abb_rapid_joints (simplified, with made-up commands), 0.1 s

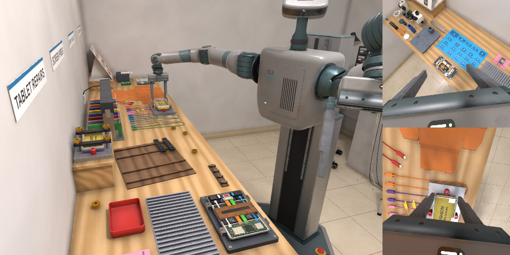R joints 93 106 -102 57 -86 82 -122, 177 -937 807, 0 0 -100, -95 30 0, 75. L joints -13 123 19 108 -84 70 -117, 576 538 1104, 41 25 -88, 52 -85 0, 128. Torso joints 608. Base. Camera 1042 697 1361, -53 -76 -39, -82 57 1
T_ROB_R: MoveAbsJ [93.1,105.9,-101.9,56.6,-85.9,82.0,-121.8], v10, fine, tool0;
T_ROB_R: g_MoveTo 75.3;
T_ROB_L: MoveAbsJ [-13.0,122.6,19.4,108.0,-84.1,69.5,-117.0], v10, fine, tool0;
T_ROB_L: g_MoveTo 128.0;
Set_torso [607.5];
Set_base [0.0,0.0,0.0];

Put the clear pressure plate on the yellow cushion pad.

T_ROB_R: MoveAbsJ [93.4,105.6,-102.8,55.6,-85.0,81.7,-122.6], v40, fine, tool0;
T_ROB_R: g_MoveTo 63.2;
Set_base [-0.1,-0.1,0.0];
